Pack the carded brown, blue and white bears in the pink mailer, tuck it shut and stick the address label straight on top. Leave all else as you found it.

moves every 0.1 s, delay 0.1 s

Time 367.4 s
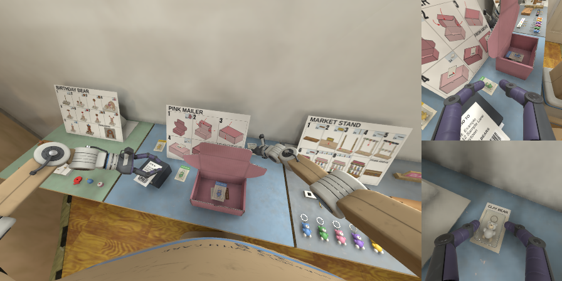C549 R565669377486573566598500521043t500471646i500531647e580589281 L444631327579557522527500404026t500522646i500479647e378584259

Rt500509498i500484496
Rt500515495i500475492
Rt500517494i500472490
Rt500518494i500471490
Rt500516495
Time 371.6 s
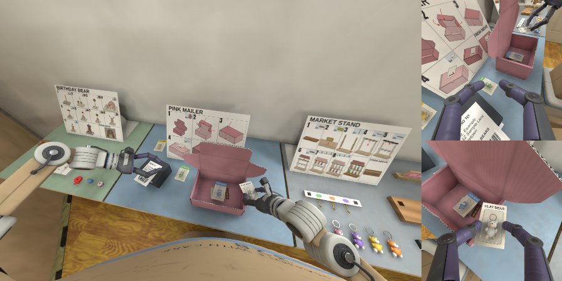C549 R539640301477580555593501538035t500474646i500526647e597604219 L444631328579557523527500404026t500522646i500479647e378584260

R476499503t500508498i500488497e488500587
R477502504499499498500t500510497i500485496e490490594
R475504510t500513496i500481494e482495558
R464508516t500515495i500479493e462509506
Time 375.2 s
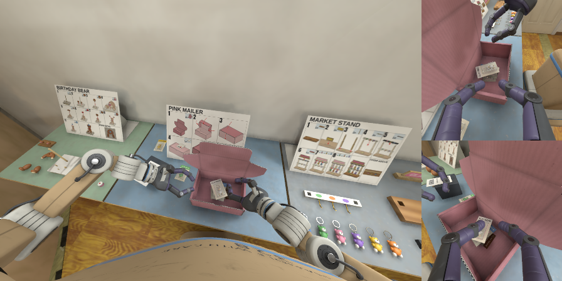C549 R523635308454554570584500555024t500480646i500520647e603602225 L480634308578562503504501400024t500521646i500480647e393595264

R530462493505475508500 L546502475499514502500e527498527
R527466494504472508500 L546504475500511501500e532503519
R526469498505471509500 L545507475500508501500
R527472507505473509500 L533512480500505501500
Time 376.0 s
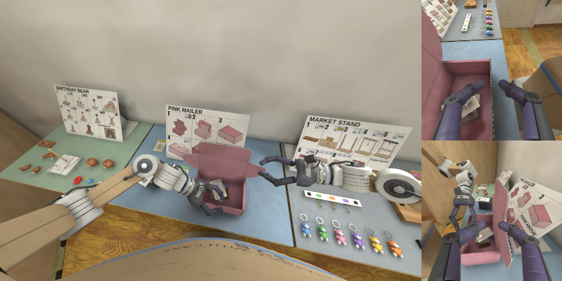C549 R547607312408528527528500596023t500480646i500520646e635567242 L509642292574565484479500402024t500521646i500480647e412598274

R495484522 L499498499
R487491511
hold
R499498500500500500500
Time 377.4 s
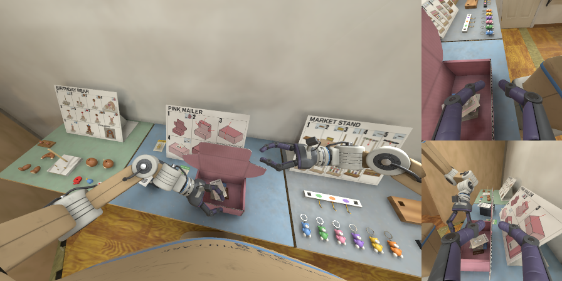C549 R547602320405524520521500598023t500480646i500520646e631569252 L509642292574565484479500402024t500521646i500480647e412598273

R481503503 L508516498
R476504504 L510520497
R477504503500500499500 L509519496
R478504503 L509518497
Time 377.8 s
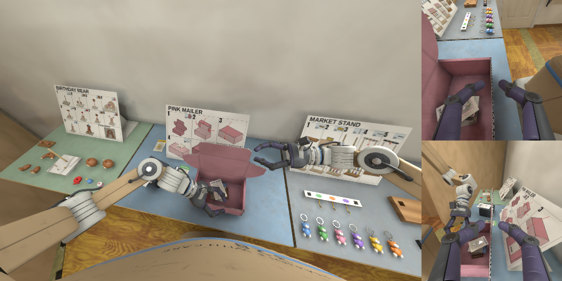C549 R542603321405524520521500598023t500480646i500520646e628572255 L511646291575564484479500402024t500521646i500480647e415600272

R481503502t500506500i500496500 L507516497t500494500i500505500
R488501501 L504509498
Rt500506500i500496500 Lt500494500i500505500
Rt500506500i500496500 L499499499t500494500i500506500
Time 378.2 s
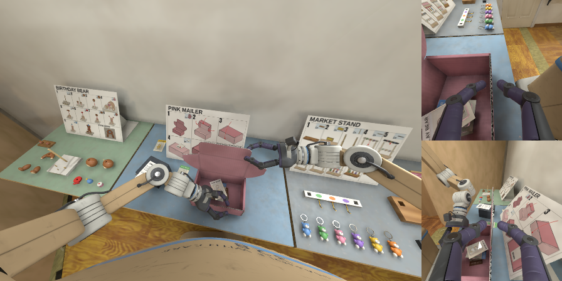C549 R534605323405524520521500598019t500483646i500518646e625576258 L515654290575564484479500402019t500517646i500482647e419601271

Rt500506500i500496500 Lt500494500i500505500
Rt500506500i500496500 Lt500494500i500506500
Rt500506500i500495500 Lt500494500i500506500
Ri500495500 Li500506500
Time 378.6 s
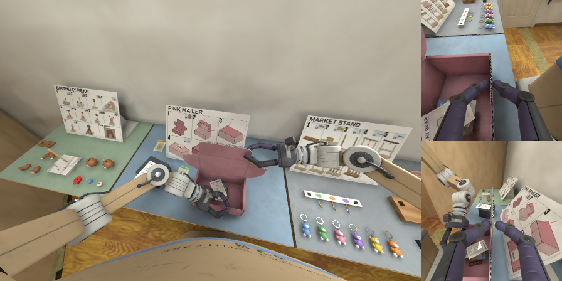C549 R534605323405524520521500598006t500490646i500513646e625576258 L515654291575564484479500402005t500510646i500488647e419601271

R499499499501500500500i500495500 Lt500498499i500503499
R499499497508500498500t500505497i500493497 Lt500490494i500515492
R498499495516500497500t500514492i500481490 Lt500482489i500526484
R498499492524500495500t500522487i500471482 Lt500477486i500533478
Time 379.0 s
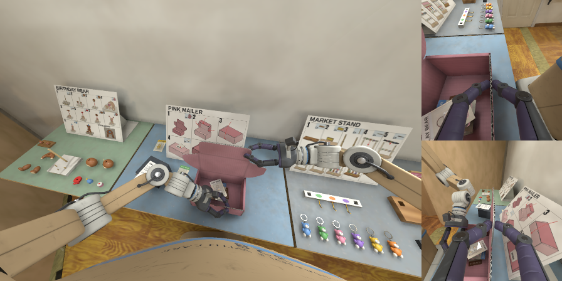C549 R534605323405524521521496598000t500494647i500510647e625576257 L515654291575564484479500402000t500507646i500492647e418601271

R497500490530500494500t500522486i500469480 Li500532479
R497501490533500493500t500522487i500469480e506499485
R497502489534500493500e505500486
R497503489535500493500
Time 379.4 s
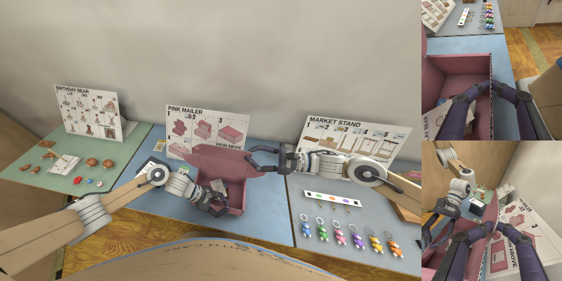C549 R533606320407522530519458589000t500496645i500509646e628576252 L515654291575564484479500402000t500506645i500493646e418601271

R497505489534500493500
R497506490535500493500
R497508490534500493500
R498511490534500493500
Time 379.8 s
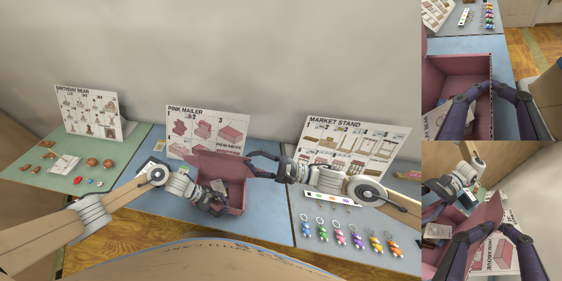C549 R532607316409514539512420559000t500496645i500511646e629577246 L515654291575564484479500402000t500506645i500492646e419601271

R498512492534500493500
R498514493534500493500t500520488i500466479
R498515494534501492500
R499515495534501492500
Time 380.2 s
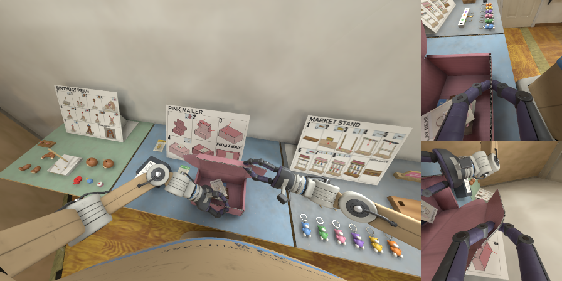C549 R532611313410503543504401515000t500497645i500511646e626582242 L515654291575564484479500402000t500506645i500492646e419601271

R499514496534500493500
R499515498534500493500
R500515501534500493500
R500514503534500493500
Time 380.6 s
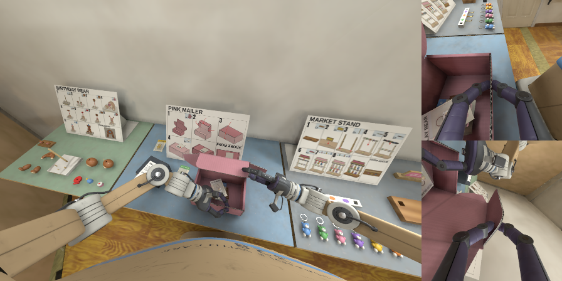C549 R531617312410492542494405468000t500497645i500511646e622587242 L515654291575564484479500402000t500506645i500492646e419601271

R500513504532500493500
R500510503528500494500
R500507503522500495500t500519489i500466479
R500503501512500497500
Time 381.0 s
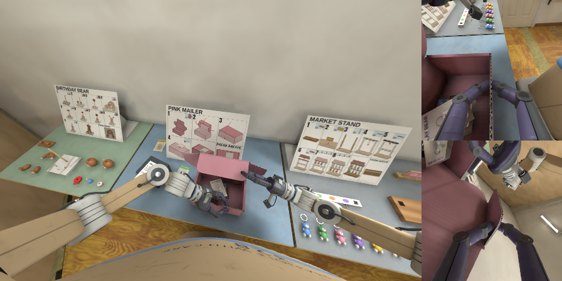C549 R532622313409482536486429431000t500497645i500511646e616591247 L515654291575564484479500402000t500506645i500492646e419601271

R500500499503501499500
R499497498494500501500
R499495497486500502500
R499492497478500504500
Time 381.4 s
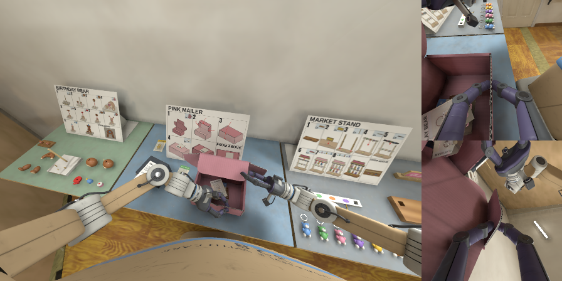C549 R532623313408481535485435426000t500497645i500511646e615592248 L515654291575564484479500402000t500505645i500492646e419601271

R499491495473500505500e512492491
R499489495470500506500i500466478
R499489496469500506500
R499489497469500506500
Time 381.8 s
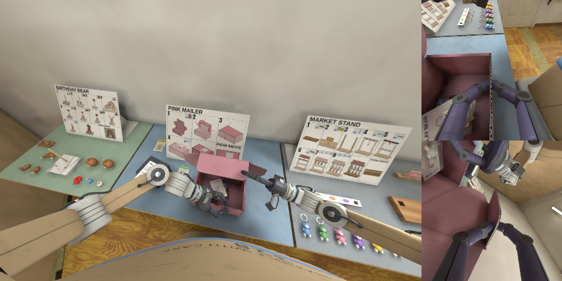C549 R532620312409489541490412454000t500497645i500510646e620588244 L515654291575564484479500402000t500506645i500492646e419601271

R499489498470500506500
R499488499469500506500
R499488500471500506500
R499490500476500505500
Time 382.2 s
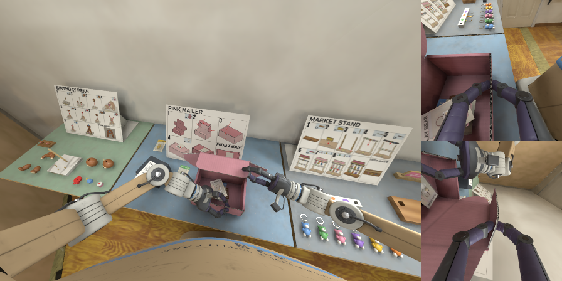C549 R531616312410499544499400496000t500497645i500510646e624585241 L515654291575564484479500402000t500506645i500493646e419601271

R499492499481500504500t500515492i500474485 Lt500484491i500525485
R500493500483500504500t500505498i500490496 Lt500494497i500509496
R500492501482500504500t500499500i500501500 Lt500501500i500499500
R503490501479499504500t500497500i500503500 Lt500503500i500497500
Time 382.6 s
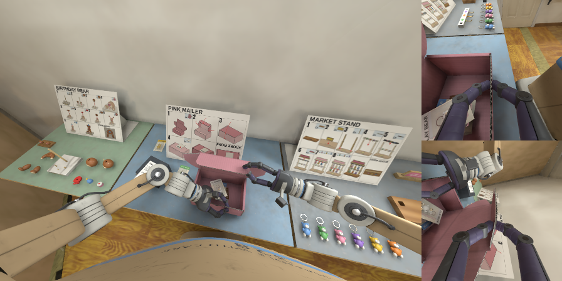C549 R532613312410507543506404527000t500496645i500510646e626582241 L515654291575564484479500402000t500506645i500492646e419601271

R508490499476499505500t500495500i500505500 L498497499t500505500i500496500
R521489496472500506500t500483500i500513500 L493487500t500514500i500487500
R532491494470500506500i500510500 L486476502i500489500
R535495499468500506500t500490500i500505500 L476468508500499499500t500508500
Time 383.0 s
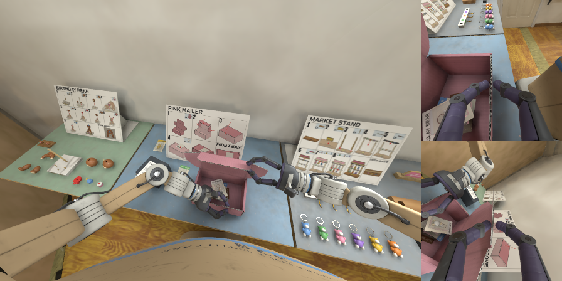C549 R536610312409514539512419557012t500488646i500516646e630576241 L514652291575564484479500402011t500513646i500486647e418601271

R530501507469500506500 L467469514500498498500i500498500
R527505511468502505500 L459473521499497497500
R525509511469505502500 L456478524499497497500
R521515507471509497500 L455481525499497496500
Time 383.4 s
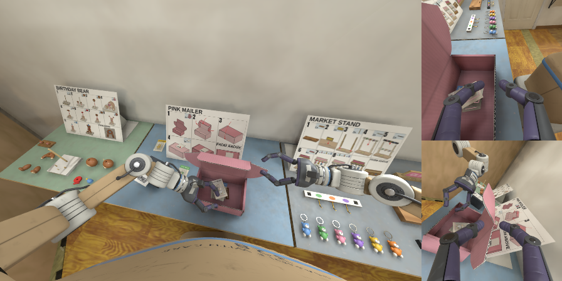C549 R548610313408521533518448583027t500478646i500522646e634569242 L504642295576563486482501402026t500521646i500479647e406597273

R518521504472512492500e503490505 L454481525500496496500
R515523503474513489500 L455481525500496496500
R512522503477512489500 L454481526499496497500e471476505
R499520504484508492500 L456482530499496497500e474473510
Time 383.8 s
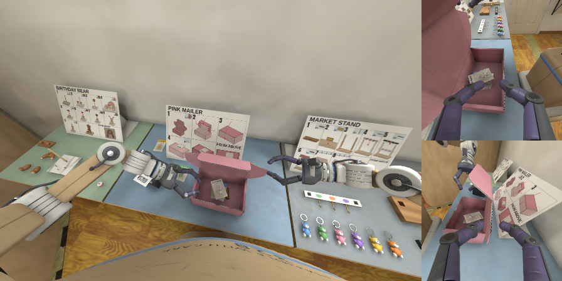C549 R557618316414539533529484595027t500478646i500521646e635566244 L486634306580560490487501401026t500521646i500479647e394591273

R487517504492504496500 L459483533500496496500
R481514504 L463484536500496496500e489476515
R482510502 L469486538499497497500e498475522
R488505501 L482491542500497498500e510477530
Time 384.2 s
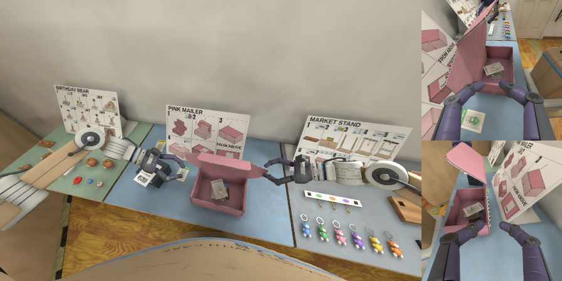C549 R555628318421553532537500593027t500478646i500521646e632570248 L468626321583555495493500400026t500521646i500479647e386580276

L498497539500498498500
L512504525
R500499498 L520509510
L522512499
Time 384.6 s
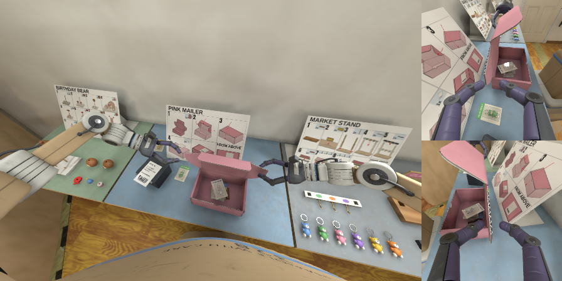C549 R552629319421553532537500593027t500478646i500521646e631572249 L464625335585552496496500400025t500521646i500479647e393574288

L519511495
L512507495
hold
hold
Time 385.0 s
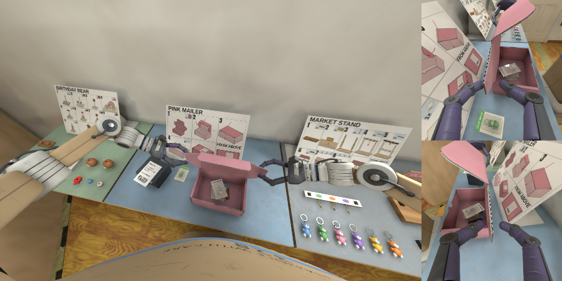C549 R552629319421553532537500593027t500478646i500521646e631572249 L472630336585553496496500400025t500521646i500479647e397577289

hold
R502499497500502500500 L504499503500502500500
R504500495499505500500t500505500i500496500 L507499508500504501500t500496500i500505500
R504500495 L506498507
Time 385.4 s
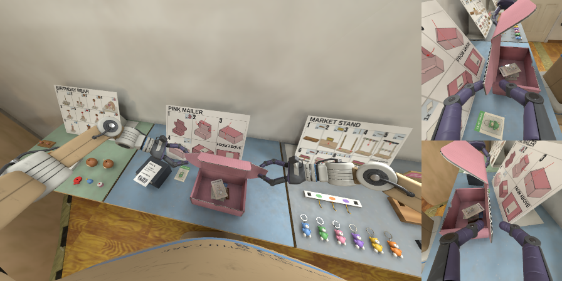C549 R553629319422553532538500592027t500478646i500521646e631572248 L473630336585553496495500400025t500521646i500479647e398576289

Rt500505500i500496500 Lt500496500i500505500
Rt500505500i500496500 Lt500496500i500505500
Rt500505500i500496500 Lt500496500i500505500
Rt500505500i500496500 Lt500496500i500505500
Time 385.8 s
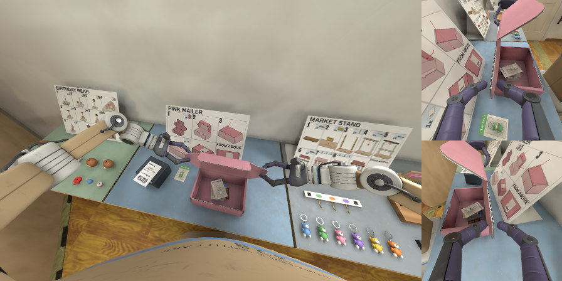C549 R554630318423553535541501591016t500484646i500517646e632571246 L474630338584553494493500400015t500516646i500485647e402574293

Rt500505500i500496500 Lt500496500i500505500
Rt500505500i500496500 Lt500496500i500505500
Rt500505500i500496500 Lt500496500i500505500
Rt500505500i500496500 Lt500496500i500505500
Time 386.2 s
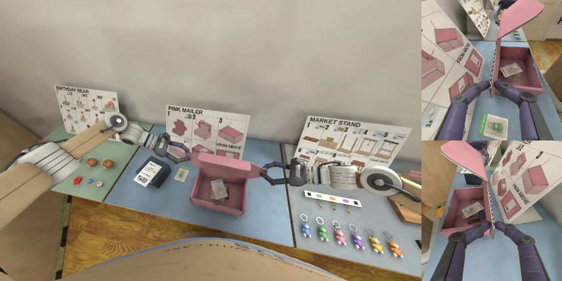C549 R554630318423553535541501591005t500491646i500512646e632571246 L474630338584553494493500400004t500511646i500491647e402574293

Ri500496500 Lt500499500i500501499
Rt500504498i500495498 Lt500492496i500513493
Rt500512493i500482491 Lt500484491i500525485
Rt500520488i500471482 Lt500478487i500532479
R499498498501501499500t500521487i500468480 L499498497500499500500
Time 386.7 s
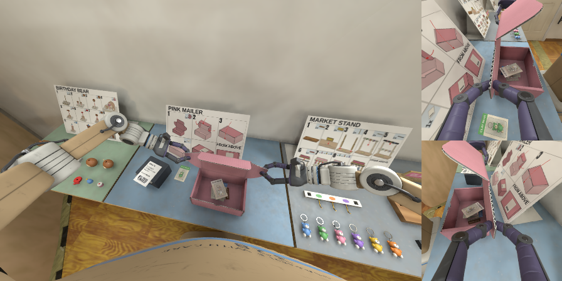C549 R553630318423553535541501591000t500495646i500510646e632571246 L475630338584553494493500400000t500508645i500494646e402574293

R498499494501507499500 L499499492500494500500
R495499488500513500500 L498499487500487500500t500480489
R491498483500520500500 L498499481501479500500
R488498481501525500500 L500499479501474499500
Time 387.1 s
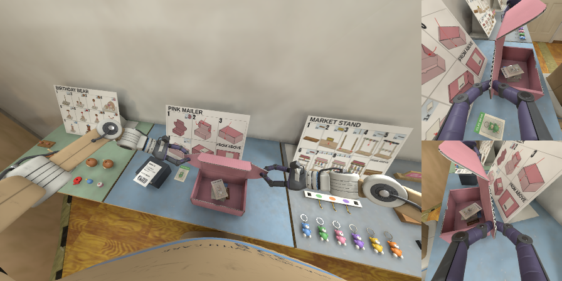C550 R553630316426553541549500587000t500496645i500509646e633571242 L474630336584554500501500400000t500507645i500494646e396579286

R485498482501528501500 L503498478501472499500
R483498485501529501500 L507498479500472499500
R481497488501528501500 L511498480500472498500
R479498490501529501500 L514499481501472498500
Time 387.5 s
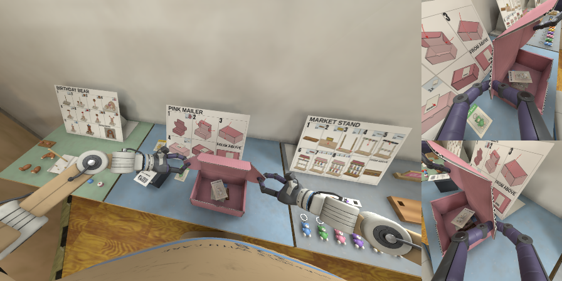C549 R548630310449553568580500560000t500496644i500509646e631577232 L475630329576554535542501409000t500507645i500494646e387590264

R478499491500528500500 L517498482501472499500
R476500492500528500500 L519498483501472499500
R474500494500528500500 L522498484501473498500
R474503496501526499500 L523501484501475498500
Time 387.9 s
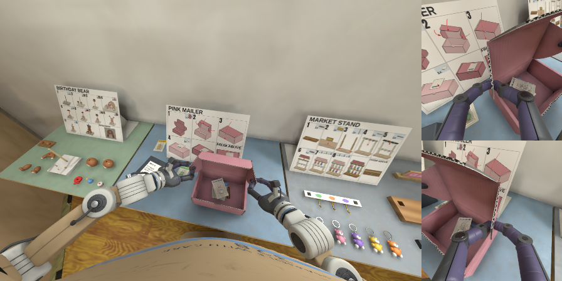C549 R540629308478552582597501525000t500496645i500509645e602601213 L481629323558553562573500432000t500507645i500494645e395602245

R480508492505517499500 L515508482504483497500
R487512487510508499500 L506514481508491496500e519501460
R491517483513503500500 L502518481512497495500
R493519484514500500500 L501519483513500494500
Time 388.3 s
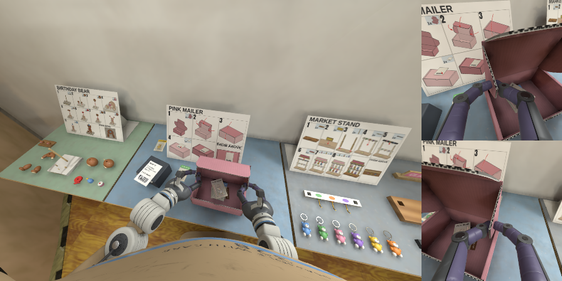C549 R535633304497545589600500504000t500495645i500508645e573605202 L484633317546545577586499449000t500508646i500495645e413608224

R494521486515499501500e511498499 L500521485513501493500t500478487i500530481
R495522488514499501500 L501523486512501493500
R496523490513499501500 L501523488511501493500
R496521492511499501500 L502521490510501494500
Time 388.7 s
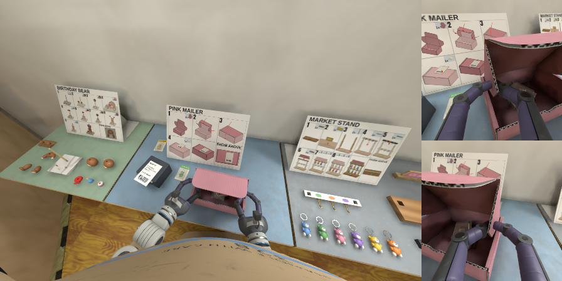C549 R533641299497526596600500503000t500495645i500508645e576604200 L483641312549526583586500449000t500508646i500495645e410606218

R497513496507498500500t500522487i500470482 L502514494506502497500
L503506497502502499500
R498501500
R498500500500499501500 Li500529482
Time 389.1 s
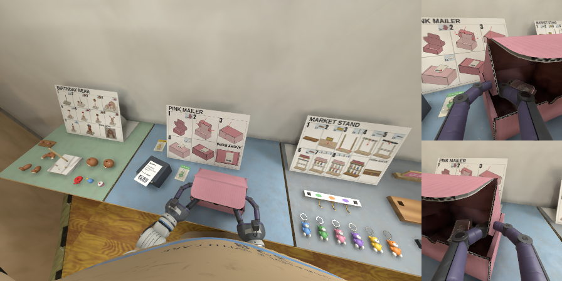C549 R533645297496517598600499504000t500495645i500508645e574604201 L483645310550517585586500449000t500508646i500495645e411606217

hold
hold
Rt500517491i500477488
Rt500506497i500492497
Rt500499500i500501500
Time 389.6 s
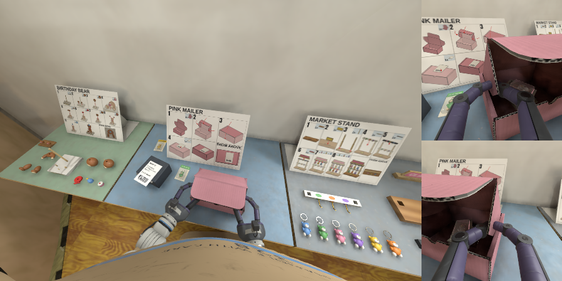C549 R533645297496517598600500504000t500494646i500508645e574604201 L483645310550517585586500449000t500508646i500495645e411606217

Rt500497500i500503500
Rt500495500i500504500
Rt500489500i500508501
Rt500491500i500509501
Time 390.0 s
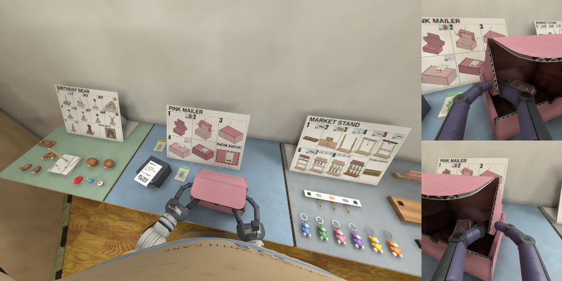C549 R532645297496518598600500505007t500490646i500513645e574604201 L483645310550517585586500449000t500508646i500495645e411606217

R500499501t500495500i500509501
Lt500478486i500528483
Ri500499500
R500499498t500491500i500504500
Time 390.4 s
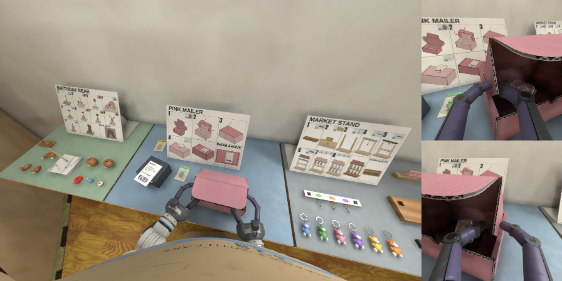C549 R532645297495518598600500505023t500483646i500522646e574604201 L483645310551517585586500449000t500508645i500495645e411606217

R497498489t500480500i500515500
R495496478t500470500i500527500
R497492471t500465500i500535500
R503487472t500471500i500531500
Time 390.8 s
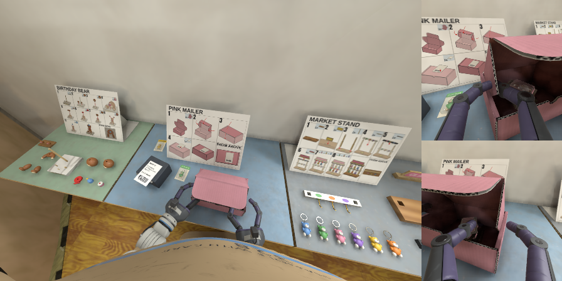C549 R530644291495518598600500505066t500457647i500540647e573603198 L483645310551517584586500449000t500508645i500495645e411606217

R512481479499499499500
R521479487498496499500t500492499
R523484497495491498500
R520492505493487497500t500499500e554491512
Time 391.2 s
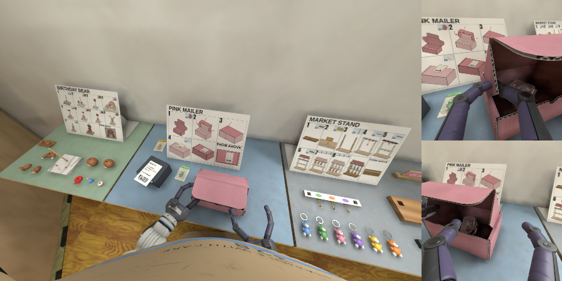C549 R536637284492521598600499509115t500434646i500565647e581598192 L483645310551517584586500449000t500508645i500495645e411606217

R515497510492484496500
R512498510492483496500
R510498510491483496500 Lt500477486i500527484
R508497509491483495500
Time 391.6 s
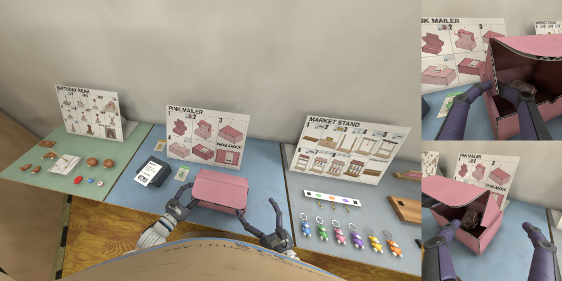C549 R541636287472533590595496531116t500433646i500566647e602594198 L483645310551517584586500449000t500508645i500495645e411606217

R507496509492483495500
R507495509492483495500
R506495509491483495500
R505494509491483495500
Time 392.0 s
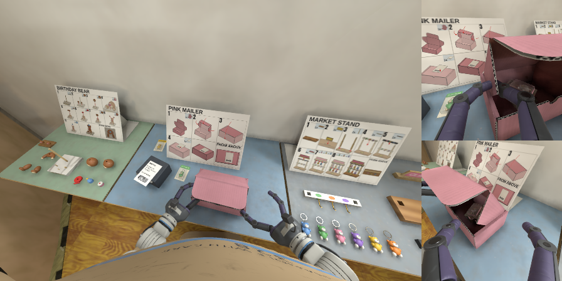C549 R543636290455545577585495553116t500433646i500566647e619586210 L483645310551517584586500449000t500508645i500495645e411606217

R504494508491483495500
R503493508491483495500
R501492508491483494500
R500491508490483494500
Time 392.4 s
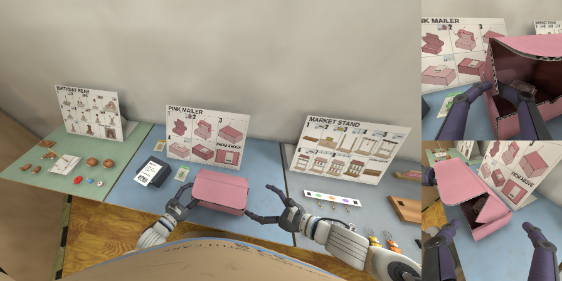C549 R545634293444556561572496569116t500433646i500566647e631576225 L483645310551517584586500449000t500508645i500495645e411606217

R500490507489484494500
R499489507489484495500
R496488507488484495500
R494487508487485495500
